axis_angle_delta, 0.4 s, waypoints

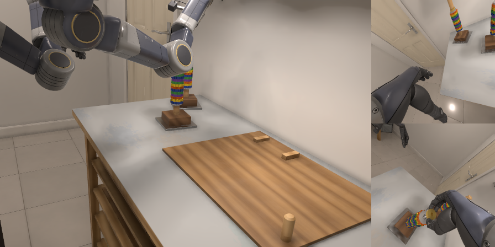R 640 -204 280, 0 -1 -100, 53 85 -1, 23, tips 15 28 124, 24 67 125, 6 67 124, -10 43 56, -22 41 51. L 489 163 240, 0 0 -100, -100 0 0, 96, tips 15 12 123, 21 -106 124, 4 -106 125, -13 -107 122, -28 -104 102. Base. Camera -504 -727 501, 86 36 -37, 40 -91 5

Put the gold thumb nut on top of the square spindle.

right position: 0.0 0.0 -1.0; gripper: 0.9; thumb: 0.1 1.1 -0.2; index: -0.1 -0.7 -0.2; middle: 0.0 -0.5 -0.2; ring: 0.0 0.0 0.0; little: 0.1 0.0 0.0
left position: 0.0 0.0 0.0; rotation: -0.61 -0.79 -0.02 0.1
base: 0.0 0.0 0.0
